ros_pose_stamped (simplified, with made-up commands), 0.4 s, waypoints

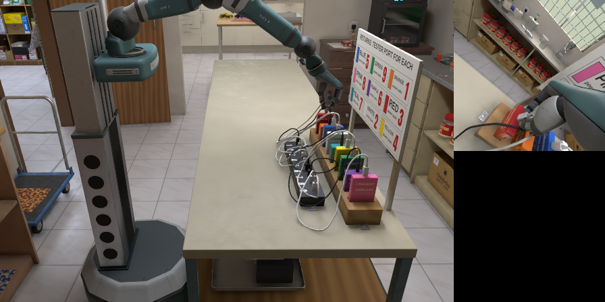R 788 -124 156, -7 -3 -100, 99 -13 -6, 2, tips 14 33 125, 16 57 126, 7 45 65. Base. Camera 371 -1413 639, 3 89 -45, 100 -4 -1
pose: {position: {x: 0.7880, y: -0.1243, z: 0.1558}, orientation: {x: -0.750, y: -0.660, z: 0.036, w: 0.011}}
gripper: {position: 0.0021}
thumb: {thumb_x: 0.0144, thumb_y: 0.0335, thumb_z: 0.1245}
index: {index_x: 0.0161, index_y: 0.0565, index_z: 0.1259}
middle: {middle_x: 0.0067, middle_y: 0.0446, middle_z: 0.0655}
base: {forward: 0.0000, left: 0.0000, turn_left: 0.000}

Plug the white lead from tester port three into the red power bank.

pose: {position: {x: 0.7870, y: -0.1213, z: 0.1546}, orientation: {x: -0.751, y: -0.660, z: 0.026, w: -0.002}}
gripper: {position: 0.0000}
thumb: {thumb_x: 0.0155, thumb_y: 0.0404, thumb_z: 0.1233}
index: {index_x: 0.0174, index_y: 0.0483, index_z: 0.1230}
middle: {middle_x: 0.0067, middle_y: 0.0446, middle_z: 0.0649}
base: {forward: 0.0001, left: 0.0000, turn_left: 0.000}
